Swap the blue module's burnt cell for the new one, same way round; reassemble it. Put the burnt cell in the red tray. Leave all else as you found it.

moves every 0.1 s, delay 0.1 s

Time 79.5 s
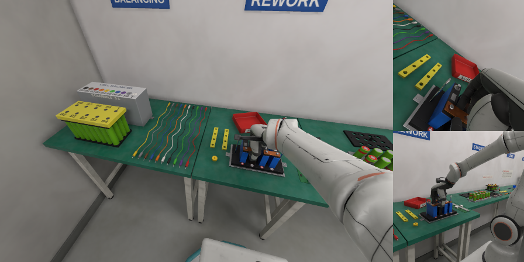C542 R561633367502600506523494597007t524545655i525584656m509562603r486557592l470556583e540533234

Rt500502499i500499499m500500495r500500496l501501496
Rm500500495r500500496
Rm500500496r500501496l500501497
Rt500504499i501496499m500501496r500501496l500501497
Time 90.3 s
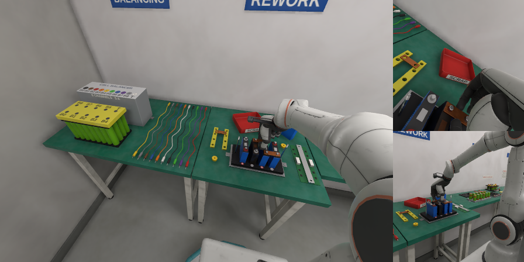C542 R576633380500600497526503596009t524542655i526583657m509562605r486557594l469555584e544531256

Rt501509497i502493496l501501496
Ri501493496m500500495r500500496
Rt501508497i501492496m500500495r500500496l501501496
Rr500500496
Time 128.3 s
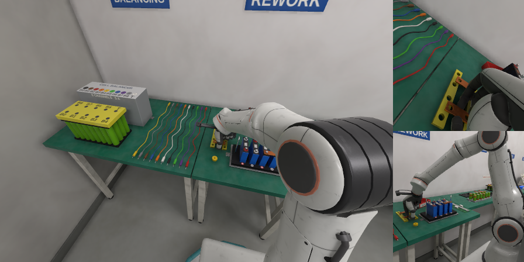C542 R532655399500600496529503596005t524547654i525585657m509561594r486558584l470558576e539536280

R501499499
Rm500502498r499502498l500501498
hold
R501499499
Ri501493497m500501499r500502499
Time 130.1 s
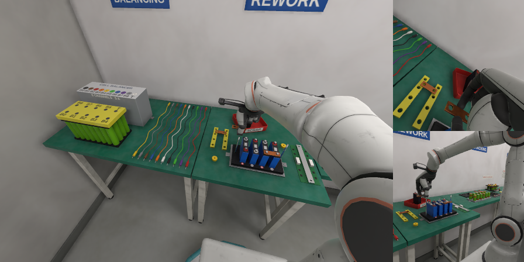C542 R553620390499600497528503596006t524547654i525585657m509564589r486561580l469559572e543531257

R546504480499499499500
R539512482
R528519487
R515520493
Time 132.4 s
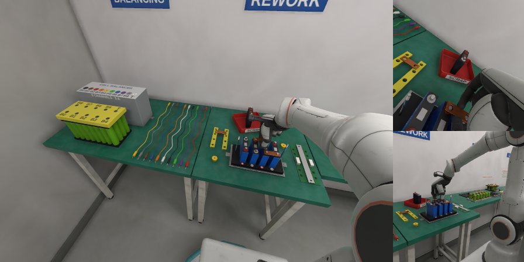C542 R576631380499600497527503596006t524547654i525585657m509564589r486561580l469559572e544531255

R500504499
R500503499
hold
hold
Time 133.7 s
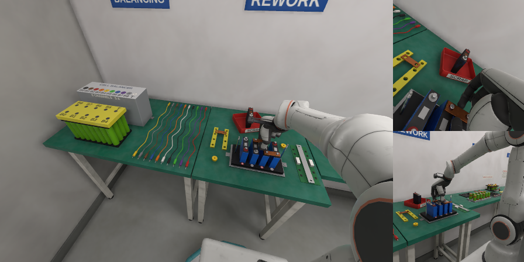C542 R576633380499600497527503596012t524543654i525588657m509564589r486561580l469559572e544531255

Rt499495500i499503500m500500508r500499507l501497508
Rm500500508r500499505l500499505
Ri500498500m500499507l500500504
Ri500499500m500499506r500500503l501500502
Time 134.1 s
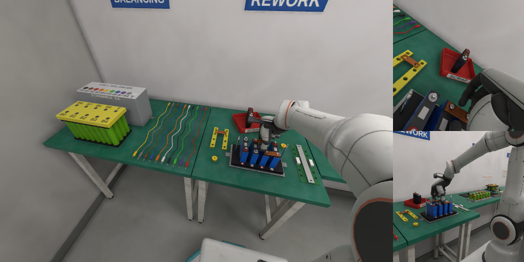C542 R576633380499600497527503596020t524537654i524594657m509563600r486558588l469556580e544531255

Rr500500503l501500502
Rt500501501r500500503l501500502
Rr500500503l500500502
R500491500r500500503
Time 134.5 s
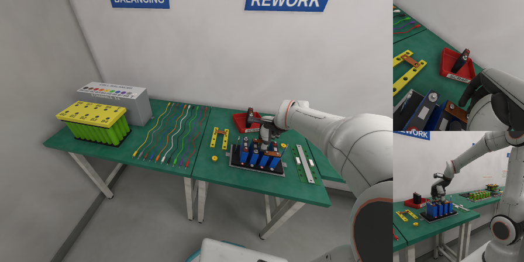C542 R576633380499600497527504596020t524536654i524594657m509561605r486557591l469556583e544531255

R500480500t499501500l501499501
R496475504t500502500
R490476510501500500500
R480484521
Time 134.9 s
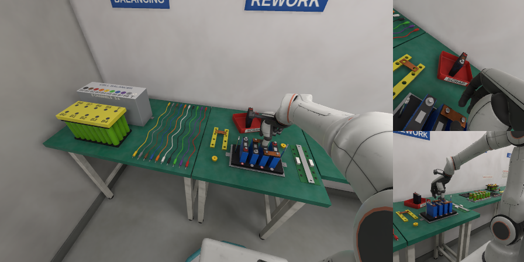C542 R575627380499600497527503596019t524538655i524594657m509561605r486557594l470555585e544531254

R471496529502500499500
R465508534502499499500
R464514535503499500500
R465518535503499500500
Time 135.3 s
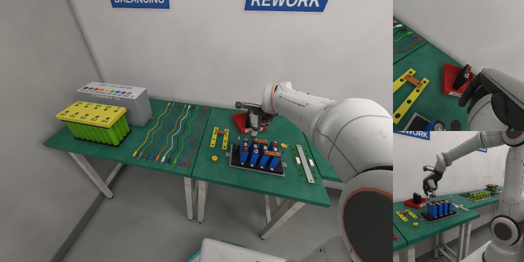C542 R564624392500600499527501596017t524539655i524594657m509561605r486557594l470555585e544532260

R465521534503499499500
R466525534504499499500
R467527533
R470528529503500500500
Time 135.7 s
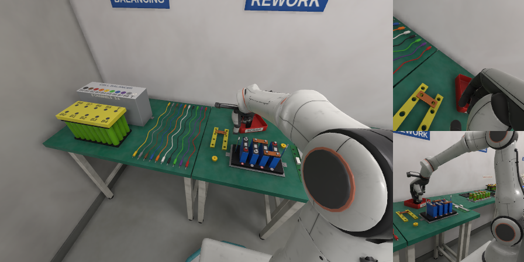C542 R549633408502600502526497597017t524539655i524594657m509561605r486557594l470555585e543534275

R473529526504500500500
R482526518
R491522509
R497512502
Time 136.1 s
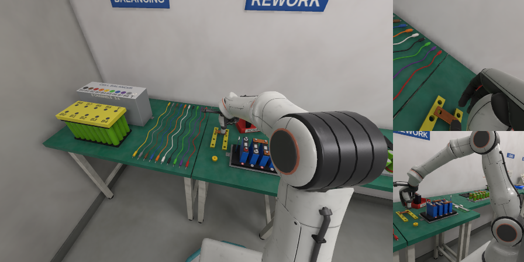C542 R538646419503600505526495597017t524539655i524594657m509561605r486557594l470555585e540539288

R500505499
hold
hold
hold
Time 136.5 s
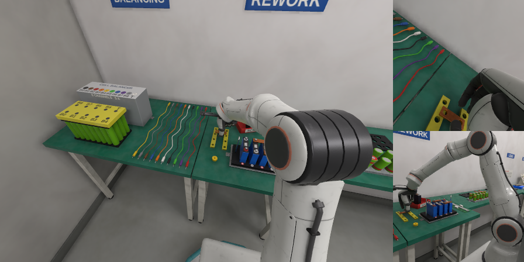C542 R537649420503600506526494596017t524539655i524594657m509561605r486557594l470555585e540540290

hold
hold
R501499499
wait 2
R500504498
R500509498
R500513498
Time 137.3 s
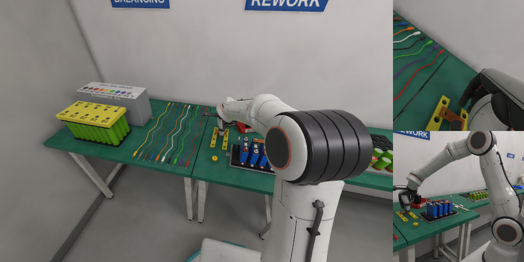C542 R537650420503600506526494596017t524539655i524594657m509561605r486557594l470555585e540540291

R500512499
R500508499
hold
hold
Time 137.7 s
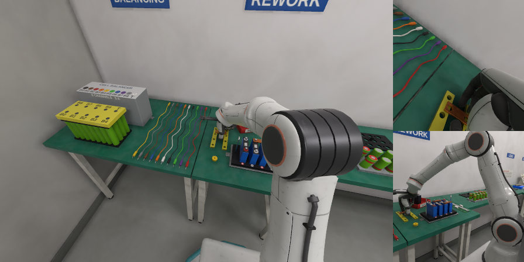C542 R537655420503600506526494596017t524539655i524594657m509561605r486557594l470555585e539541293

hold
Rt500502500i500497500
Rt501504500i501495500
Ri501495500
Rt500504500i501495500
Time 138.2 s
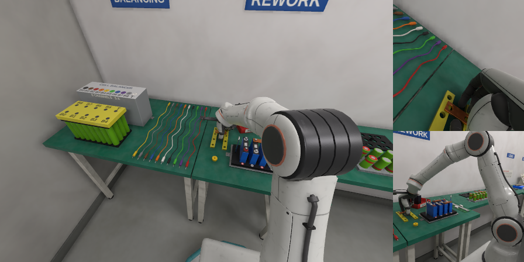C542 R537655420503600506526494596014t524541655i524591657m509561605r486557594l470555585e539541293

Ri501495500
Rt499503500i500495500
Rt500503499i500495500
Rt500500499i500498499
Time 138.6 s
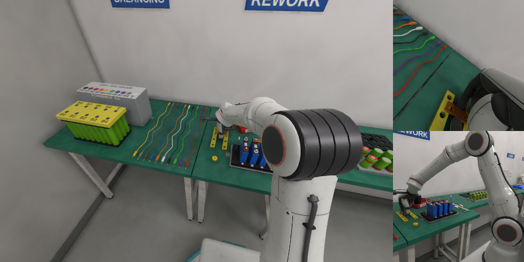C542 R537655420503600506526494596008t524545655i526586657m509561605r486557594l470555585e539541293

Rt501503497i501496497m500500497r500500497l500501498
Rt501506497i501494496m500499495r500500496l501500496
Rt501507497r500500496l501501496
Rt501508498i501493498m500500495r500500496l501501496
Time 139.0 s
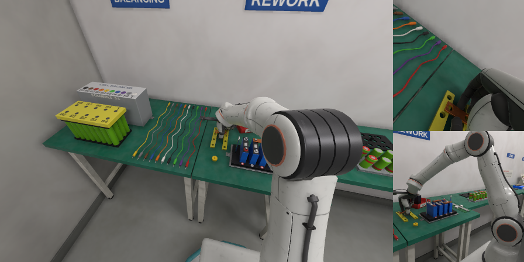C542 R537655420503600506526494596006t525545654i526584656m509561602r486557592l470556582e539541293

Rm500500495r500500496l501501496
Rm500500496r500501496l500501497
Ri501493497m500500496r500501496l500500497
R501497499m500500496r500501496l500501497
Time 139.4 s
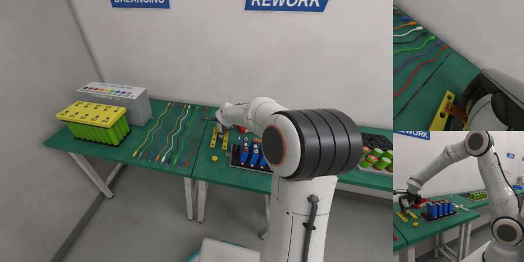C542 R537655420503600506526494596005t525546654i525584657m509561596r486557586l470557578e539541293

R501488499m500500496r499501496l500501497
R501476498t500507497m500501497r499501497l500501497
R502464495
R505456490m500502498r500502498l500501498
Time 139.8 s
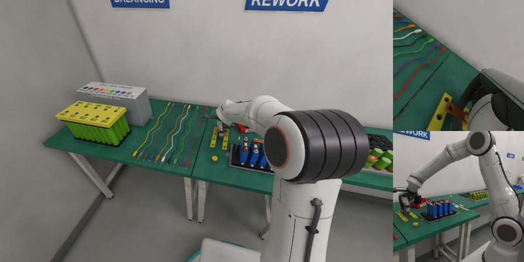C542 R537650420503600506526493596006t525546654i525584657m509561591r486558582l469558574e540540290

R509454483
R512457475
R515463467m500501499r499502499
R518469462
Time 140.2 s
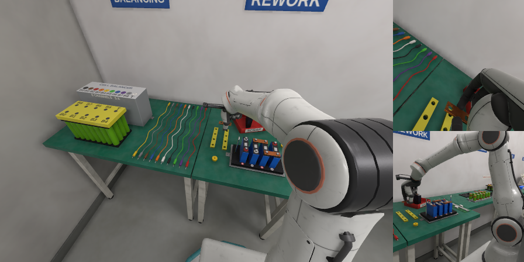C542 R540632413503600507526493596006t524546654i525584657m509563590r486560580l469559572e541535277

R520476459499499500500
R521481456
R523487454
R523492453
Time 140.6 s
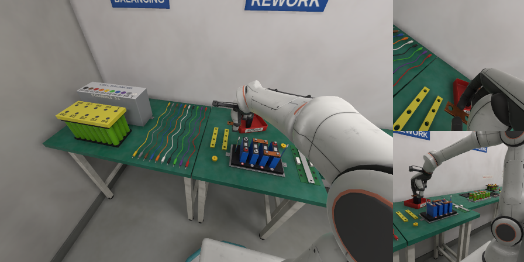C542 R548621396502600507525492597007t524546654i525584657m509564589r485561579l469559572e543531258

R523498453
R523503453
R520511458
R516517466
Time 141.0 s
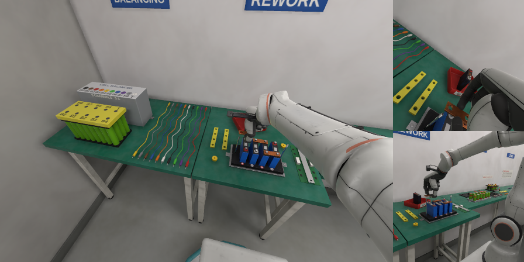C542 R557619376502600507525492597007t524546654i525584657m509564589r485561579l469559572e542532238

R510520479
R505518490
R502512497
hold
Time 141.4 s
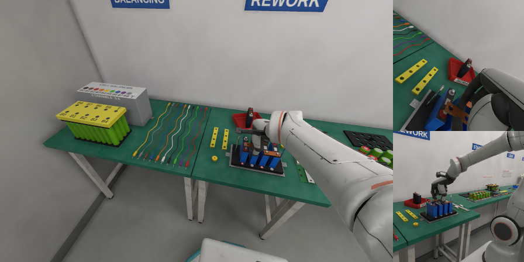C542 R562626366502600507524493597007t524546654i525584657m509564589r485561579l469559572e540534231

Rt501506498i501492496
hold
hold
hold
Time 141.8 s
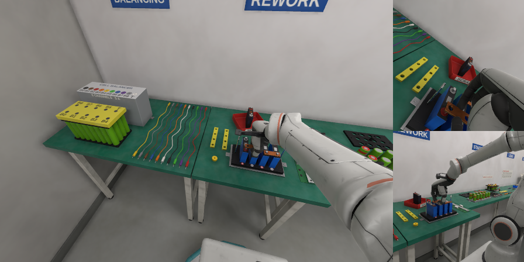C542 R562627366502600506525494597007t524546655i525584656m509564589r485561579l469559572e540534232

hold
R500500500
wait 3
R501501500
R500503500500500501500
R500505500500501501500
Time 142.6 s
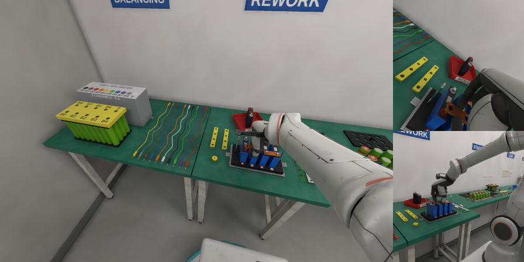C542 R562628367502600506525494597007t524545655i525583656m509564589r485561579l469559572e540533232

R500505500501501501500
R500505499
R501505499
R501505500
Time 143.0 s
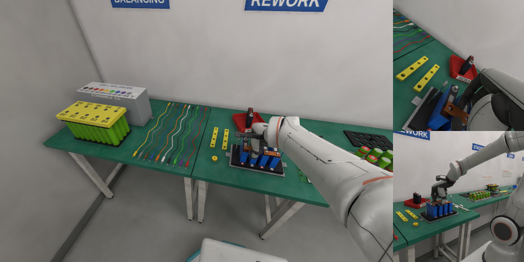C542 R561630367501600507525493596007t524545655i525583656m509564589r485561579l469559572e540533233

R500505500
R500505499
R500503499
hold
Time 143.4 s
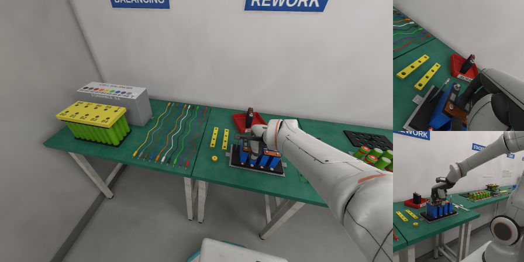C542 R561633367501600507525493596007t525545655i525583656m509564589r485561579l469559572e540533234

R501501500
hold
R500499500
hold
R501500499
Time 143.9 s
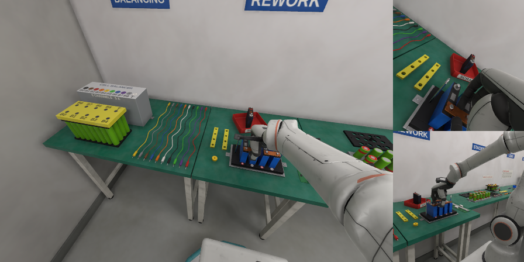C542 R561633367501600506526493596007t525545655i525583656m509564589r485561579l469559572e540533234

R501500499
hold
hold
hold
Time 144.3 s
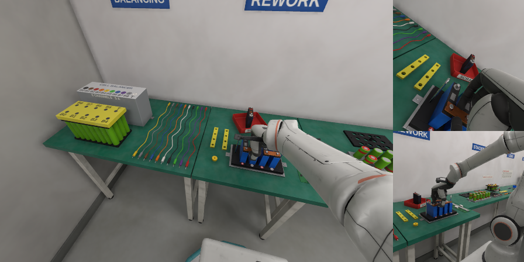C542 R562633367501600507525493596007t525545655i525583656m509564589r485561579l469559572e540533234

Rt500503499i500497498
Rt500499500i500500501
Ri500501500
Rt500498500i500502500
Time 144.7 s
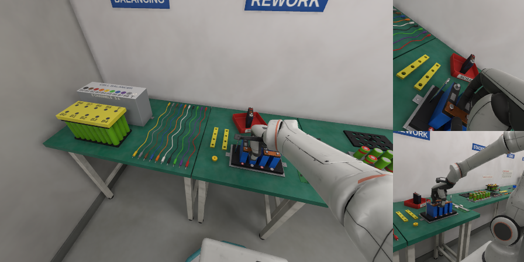C542 R561633367501600507525493596008t524545655i525584656m509564589r485561579l469559572e540533234

hold
Rt500497500i499503500
Rt500494500i499509500m500498507r500499502l500499502
Rt500496500i498510500m500499508r500497509l501497508
Rt500499500i499509500m500500508r501498506l500498506
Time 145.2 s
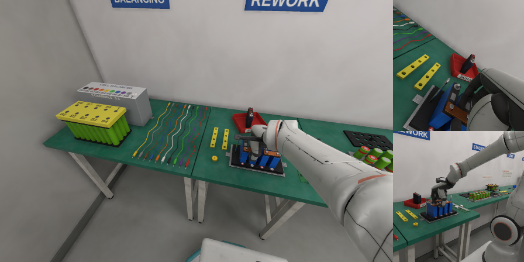C542 R561633366501600507525493596014t524540655i525589656m509563591r485561580l469559572e540533234

Ri499506500m499500508r501496506l501498508
Rm499499507r500497505l501499506
Ri500501500m500499506l501498504
Rr500500503l501500502
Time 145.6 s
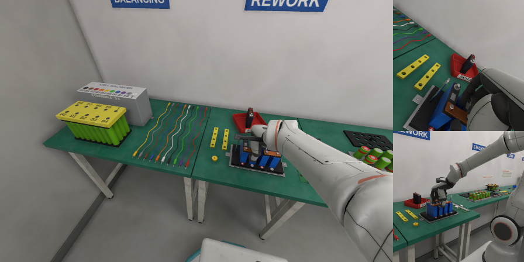C542 R561633367501600507525493597019t524539655i524598656m509562602r486556589l469556582e540533234

Ri500499501r500501502
Ri500498501r500501502
Ri500497501r500501502
R501495499t500501499i500499499r500501501
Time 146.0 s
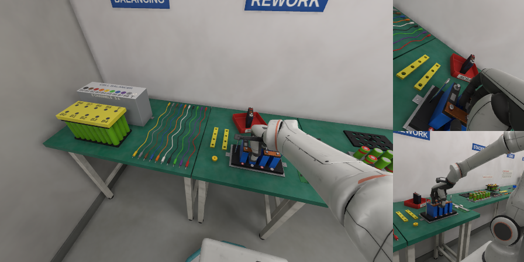C542 R561633367501600507525493596019t524539655i524597657m509562605r486556592l470556584e540533234

R501485499t500499500i500499500
R498474503500503500500
R494468508499507500500
R490472512499512500500
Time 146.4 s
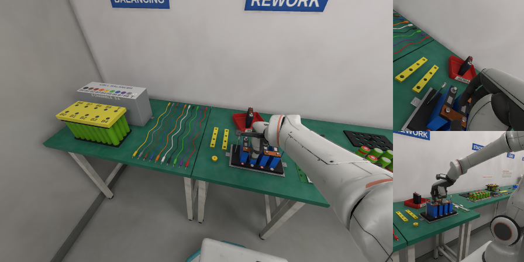C542 R561627367501600507527493596018t524539654i524595657m509562605r486557593l470556584e540534232

R488482514499516500500
R486490516499518500500
R484494520499521500500
R480498524499525500500
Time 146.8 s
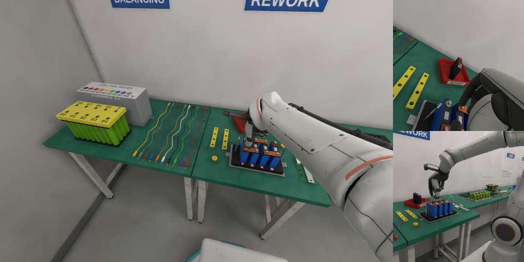C542 R556618373502600505548494587019t524539654i524595657m509562605r486557593l470556584e543533237

R477504528499529500500
R475509531499530500500
R475513530499529500500
R476516529499529500500
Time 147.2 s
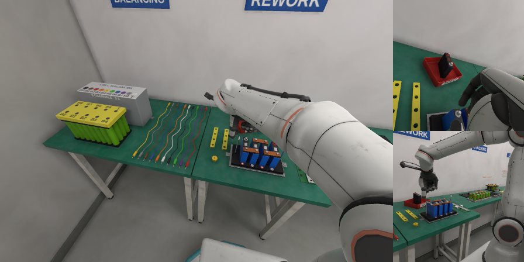C542 R547619384504600503580495560019t524539654i524595657m509562605r486557593l470556584e542532259

R476519529499528500500
R477521529499527500500
R478523527499527501500
R480526525499526501500
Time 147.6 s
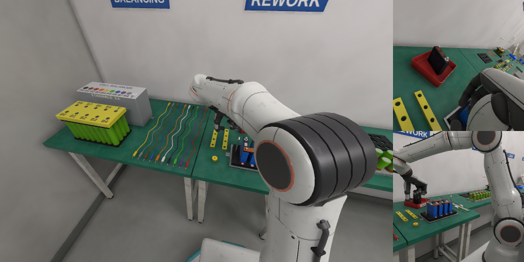C542 R537626397505600501598495521019t524539654i524595657m509562605r486557593l470556584e532539287

R481529524499525501500
R483533520499521501500
R485536517500517502500
R491532511500510502500
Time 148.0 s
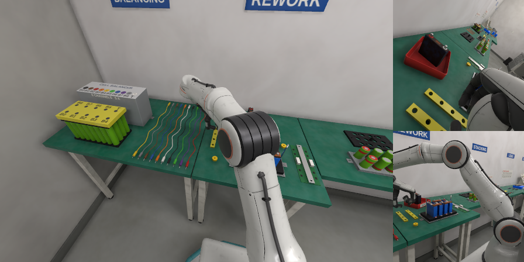C542 R528638407505600498599495484019t524539654i524595657m509562605r486557593l470556584e523557311

R497525505500504501500
R500514501
hold
R501500499
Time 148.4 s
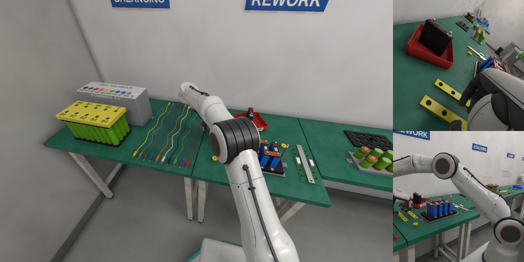C542 R526650410504600498596495474019t524539654i524595657m509562605r486557593l470556584e521565318

hold
hold
R500503499
R500509499500500501500
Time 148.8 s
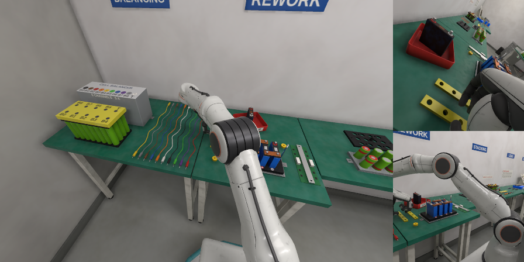C542 R526650410504600498597496475019t524539654i524595657m509562605r486557593l470556584e521565318

R501511499
R501509500
R500505500
hold
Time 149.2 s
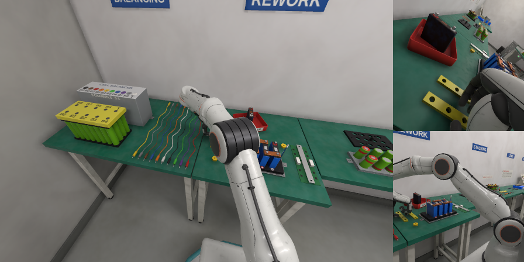C542 R525654410503600498597497474019t524539654i524595657m509562605r486557593l470556584e521566319

hold
hold
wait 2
R501498498
hold
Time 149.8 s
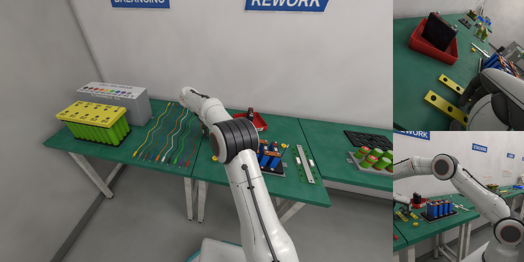C542 R525655410503600498597497475019t524539654i524595657m509562605r486557593l470556584e521567319

hold
hold
R501500499
R501501499
R501503499
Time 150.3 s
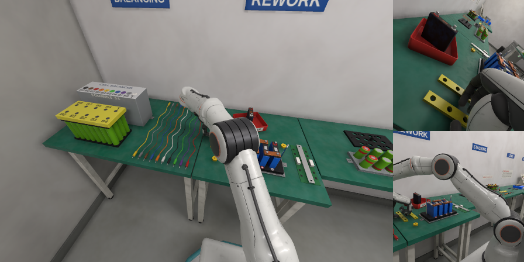C542 R525655410503600498597497475019t524539654i524595657m509562605r486557593l470556584e521566319

R501503499
R501503499
R500499499
hold
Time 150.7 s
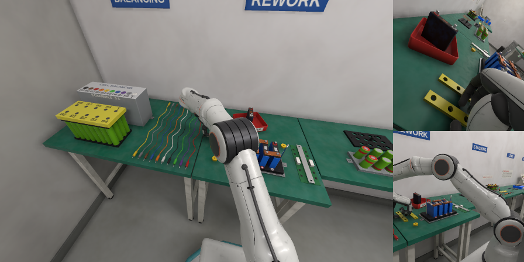C542 R526656410503600498597496474019t524538654i524595656m509562605r486557593l470556584e521567319

hold
R501499499
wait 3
Rt500503500i500497500
R501500499t500505500i500495500
Ri501495500
Ri501495500
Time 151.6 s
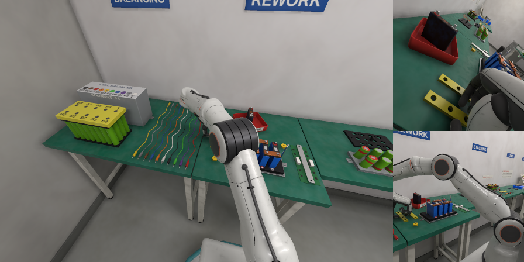C542 R526656410503600498597496475015t524541655i524593657m509562605r486557593l470556584e521567319

R500500499t500502500i501495500
Rt500497500i500495500
Rt500496500i500495500
Rt500499500i500499500
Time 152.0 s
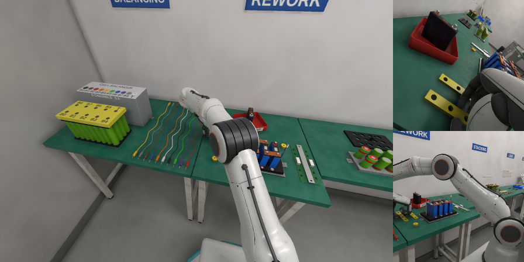C542 R525656410503600498597496475010t524543655i525587657m509562605r486557593l470556584e521567319

Rt500505499i500498499m500500499r500500499l500500499
Rt501509498i501495498m500500496r500500496l500500496
Rt501509497i501493497m500500495l501500496
Rt501507498m500500495r500500496l501501496
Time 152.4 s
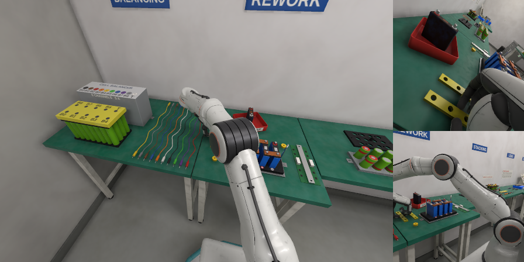C542 R525656410503600498597497475008t524544654i525585656m509562603r486557592l470556583e521567319

Rt501507498i501493497m500500495r500500496l501501496
Rm500500496r500500496
Rm500500496r500501496l500501497
R501497499m500500496r499501496l500501497
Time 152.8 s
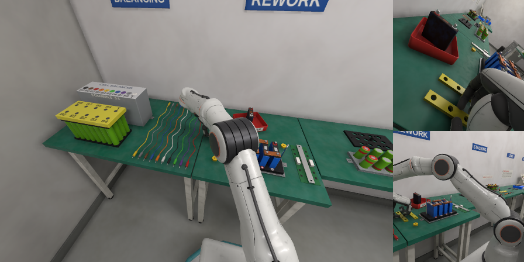C542 R525656410503600498597497475007t524545654i525584656m509562597r486557586l470557578e521567319

R501487499m500500496r499501496l500501497
R502474498m500500496r499501497l500501497
R505461496501498500500
R508454495500494500500m500502498r500502498l500501498
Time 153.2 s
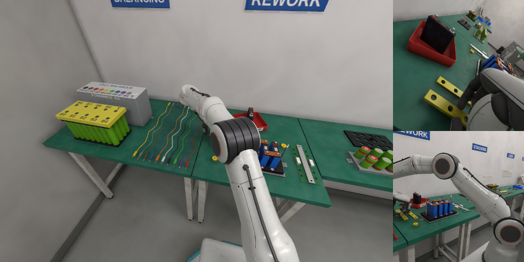C542 R526650410503600498597497475007t525545654i525584656m509562592r486558582l469558574e521565318

R514451492500487500500
R519453488500481500500
R525458484500477500500m500501499r499502499
R528465481500474500500
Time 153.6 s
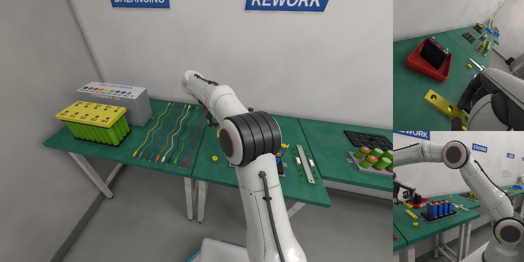C542 R531631407503600499600497493008t525545654i525584656m509564590r486560580l469559572e526552306

R532472479500471500500
R534476478501469500500
R536482478501469499500
R536488477501470499500
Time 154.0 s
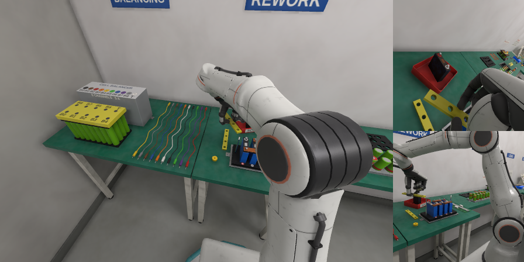C542 R544618399502600500593498535009t525545654i525584656m509564589r485561579l469559572e536537282

R537493477501469500500
R536497478501469500500
R533501480500472500500
R528504483500477500500
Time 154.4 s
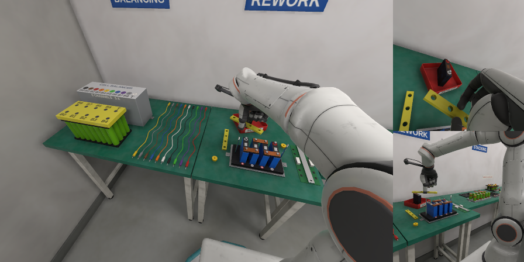C542 R560615390503600501567498574009t525545654i525584656m509564589r485561579l469559572e543532259

R525505485501479500500
R522508487501481500500
R520511488501483500500
R519514489500485500500
